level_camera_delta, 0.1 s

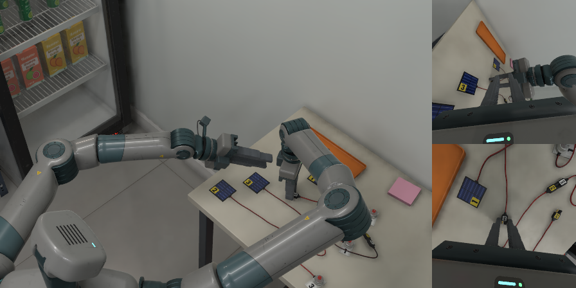R 265 1438 1067, 8 100 -3, -36 0 -93, 20. L 180 1332 1101, 92 37 9, 38 -91 -14, 26. Camera 1451, 2 75 66, 100 -3 0

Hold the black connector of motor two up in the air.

R501502500500500500480 L500500500
